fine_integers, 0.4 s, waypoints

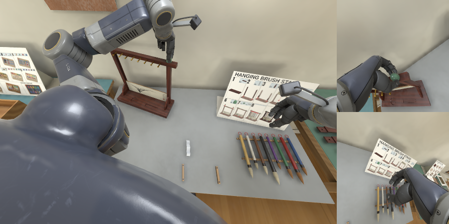R 442 -160 340, -1 0 -100, 100 0 -1, 28, tips 15 25 125, 24 68 126, 6 68 126, -10 40 66, -22 39 60. L 505 308 371, -1 0 -100, -90 -44 0, 19, tips 17 -30 124, 24 -63 125, 6 -64 125, -9 -40 61, -21 -40 56. Base. Head 34 57. Camera 92 38 675, 45 30 -84, 55 -83 0
44226,-15963,34047,-22144,-22173,40,2776,1506,2542,12469,2365,6827,12561,594,6810,12561,-1012,4042,6569,-2157,3874,5973,50528,30769,37065,-26681,16579,142,1864,1669,-2953,12397,2402,-6269,12498,626,-6367,12499,-937,-3991,6132,-2068,-4004,5553,0,0,0,5849,10009

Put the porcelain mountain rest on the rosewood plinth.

44239,-15883,34049,-22146,-22173,41,2774,1518,2531,12471,2359,6805,12576,591,6816,12559,-1018,4038,6558,-2130,3878,5977,50584,30813,37033,-17447,26164,0,308,1573,-4460,11998,2273,-5728,12349,628,-5558,12189,-997,-4035,5788,-2108,-4086,5218,-3,3,1,5844,10009
